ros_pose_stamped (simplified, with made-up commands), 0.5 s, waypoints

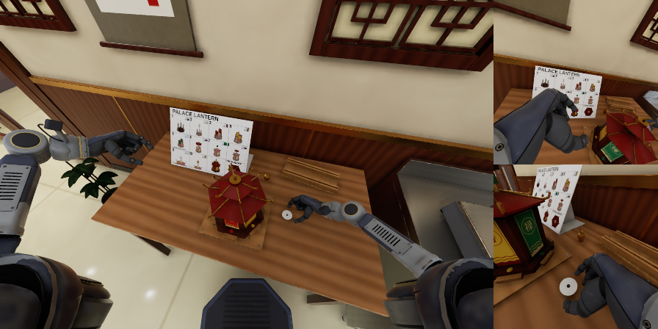R 422 -194 42, -15 55 -82, 97 26 0, 34, tips 15 13 125, 15 81 126, 7 43 74, -10 40 66, -21 39 59. L 488 334 332, -11 -78 -61, -99 14 0, 33, tips 15 -14 124, 15 -80 125, 6 -43 74, -10 -40 66, -21 -39 59. Base. Camera 109 1 739, 64 0 -77, 1 -100 0
right_pose: {position: {x: 0.4217, y: -0.1942, z: 0.0420}, orientation: {x: -0.581, y: -0.757, z: -0.183, w: 0.239}}
right_gripper: {position: 0.0344}
right_thumb: {thumb_x: 0.0146, thumb_y: 0.0127, thumb_z: 0.1246}
right_index: {index_x: 0.0151, index_y: 0.0807, index_z: 0.1255}
right_middle: {middle_x: 0.0066, middle_y: 0.0435, middle_z: 0.0741}
right_ring: {ring_x: -0.0095, ring_y: 0.0399, ring_z: 0.0658}
right_little: {little_x: -0.0211, little_y: 0.0393, little_z: 0.0594}
left_pose: {position: {x: 0.4880, y: 0.3338, z: 0.3322}, orientation: {x: 0.589, y: -0.678, z: 0.290, w: 0.331}}
left_gripper: {position: 0.0330}
left_thumb: {thumb_x: 0.0149, thumb_y: -0.0136, thumb_z: 0.1244}
left_index: {index_x: 0.0152, index_y: -0.0800, index_z: 0.1252}
left_middle: {middle_x: 0.0063, middle_y: -0.0433, middle_z: 0.0740}
left_ring: {ring_x: -0.0097, ring_y: -0.0401, ring_z: 0.0661}
left_little: {little_x: -0.0210, little_y: -0.0394, little_z: 0.0591}
base: {forward: 0.0000, left: 0.0000, turn_left: 0.000}

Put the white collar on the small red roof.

right_pose: {position: {x: 0.4259, y: -0.1801, z: 0.0235}, orientation: {x: -0.581, y: -0.756, z: -0.183, w: 0.239}}
right_thumb: {thumb_x: 0.0146, thumb_y: 0.0124, thumb_z: 0.1245}
right_middle: {middle_x: 0.0066, middle_y: 0.0435, middle_z: 0.0742}
right_ring: {ring_x: -0.0096, ring_y: 0.0399, ring_z: 0.0658}
right_little: {little_x: -0.0208, little_y: 0.0394, little_z: 0.0595}
left_pose: {position: {x: 0.4884, y: 0.3330, z: 0.3324}, orientation: {x: 0.589, y: -0.678, z: 0.290, w: 0.332}}
left_gripper: {position: 0.0333}
left_thumb: {thumb_x: 0.0147, thumb_y: -0.0137, thumb_z: 0.1244}
left_index: {index_x: 0.0152, index_y: -0.0794, index_z: 0.1252}
left_middle: {middle_x: 0.0063, middle_y: -0.0437, middle_z: 0.0733}
left_little: {little_x: -0.0208, little_y: -0.0395, little_z: 0.0593}
base: {forward: -0.0001, left: 0.0000, turn_left: 0.000}
